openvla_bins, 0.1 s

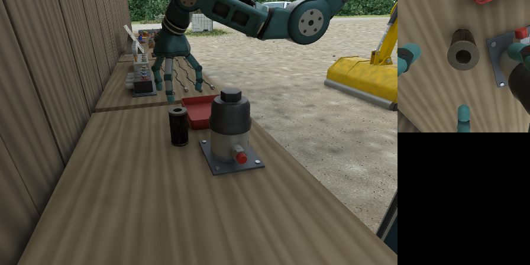R -64 -122 647, 4 89 46, 80 25 -55, 115, tips 0 -65 153, 57 33 153, -57 33 152. Base. Camera 364, -3 -88 -47

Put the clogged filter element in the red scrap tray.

128 132 130 128 127 128 198 128 128 128 128 128 128 128 128 128 128 128 128
